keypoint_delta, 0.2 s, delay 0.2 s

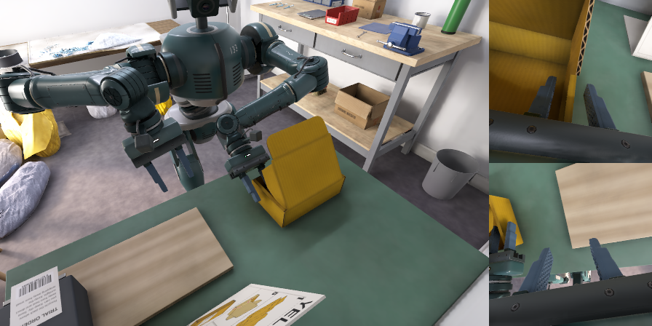R -155 409 408, 28 95 -13, -83 17 -53, 52. L 45 526 466, 47 54 -70, -84 1 -55, 40. Base. Camera 580, -1 67 74, 100 1 0

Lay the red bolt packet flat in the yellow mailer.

R500500500 L479465538465507481532506525 B500500500
